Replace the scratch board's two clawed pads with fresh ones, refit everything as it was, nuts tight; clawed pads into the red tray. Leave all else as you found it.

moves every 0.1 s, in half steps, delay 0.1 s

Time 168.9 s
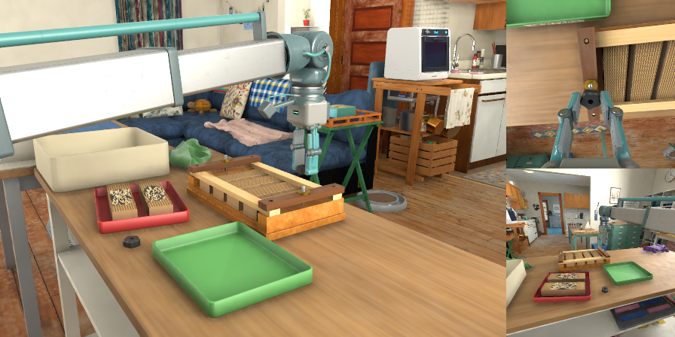C516 R526562467500600500447500585031e509507450

hold
hold
R503518499
R503536499
R503544499
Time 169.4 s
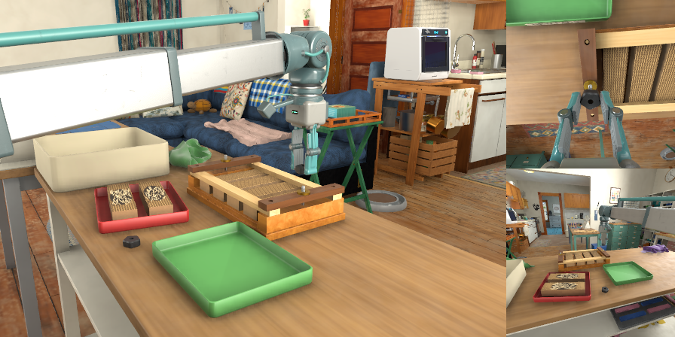C516 R526562467500600500446500584031e509507450

R500540500
R498530499
R498524499
R500516500
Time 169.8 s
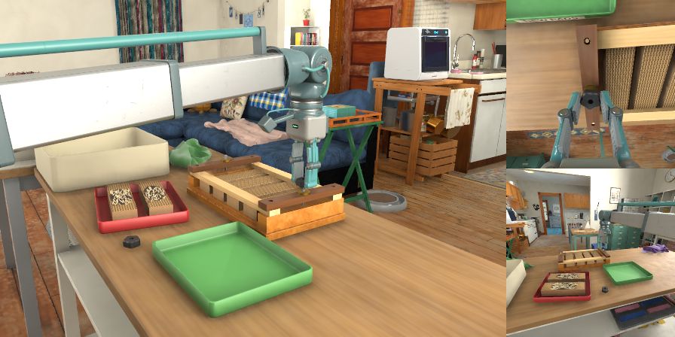C516 R526569467500600500446500584031e509514450

hold
hold
hold
hold
R502502501500524500500
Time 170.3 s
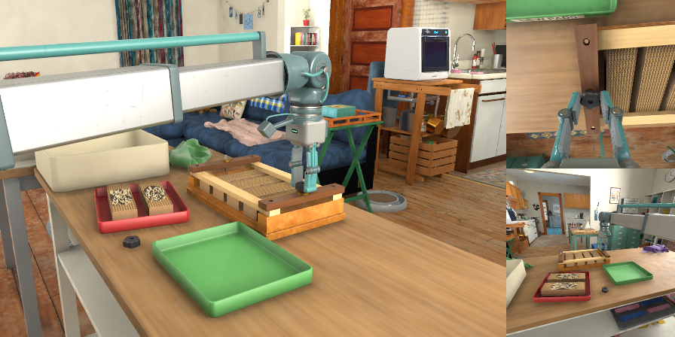C516 R526571467500600500446500584031e509515449

R502502501500550500500
R502502501500588500500
R500502500500612500500
R500502500500630500500
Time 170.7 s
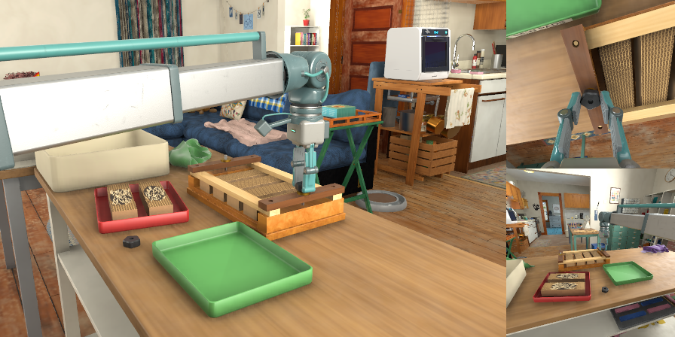C516 R526571467500600500469500595031e509515450

R500502500500636500500
R500502500500638500500
R500502500500638500500
R500502500500636500500
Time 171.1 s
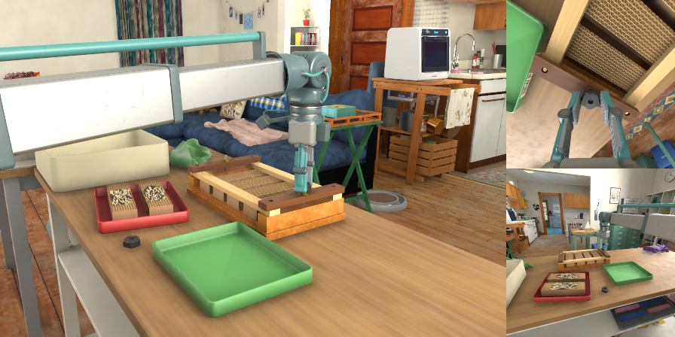C516 R526571467500600500547500588031e509515449

R500502500500636500500
R500502500500636500500
R500502500500638500500
R500502500500638500500
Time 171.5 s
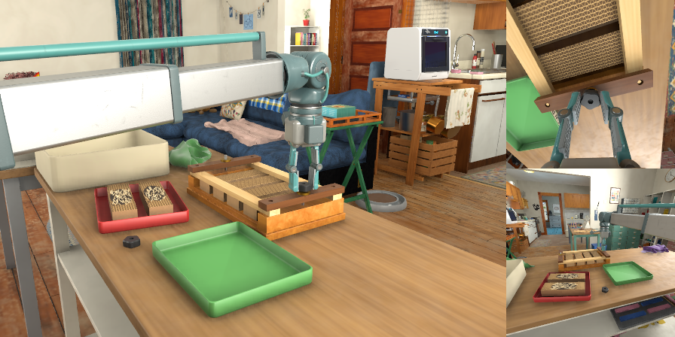C516 R526571467500600500597500525031e509515449

R500502500500638500500
R500502500500636500500
R500502500500636500500
R500502500500636500500
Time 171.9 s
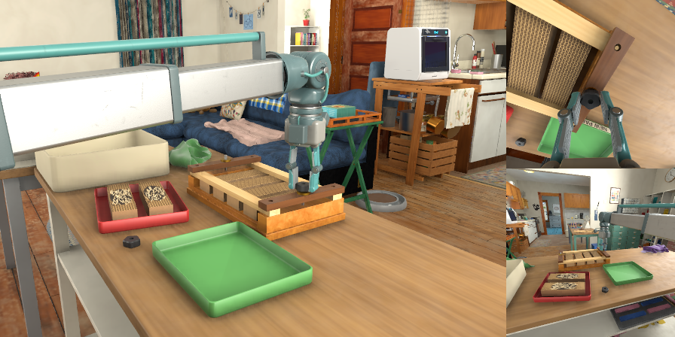C516 R526571467500600500584500445031e509516449

R500502500500638500500
R500502500500638500500
R502502501500638500500
R502502501500636500500
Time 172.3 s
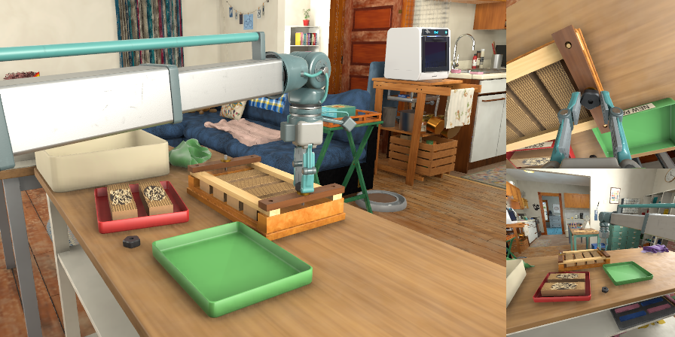C516 R526571467500600500516500401031e508516449

R502502501500636500500
R502502501500638500500
R502502501500638500500
R502502501500638500500
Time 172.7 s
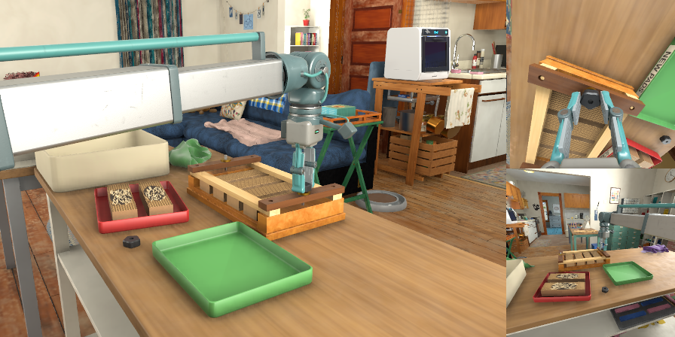C516 R526571467500600500438500422031e509516449

R502502501500636500500
R502502501500636500500
R502502501500634500500
R502502501500614500500
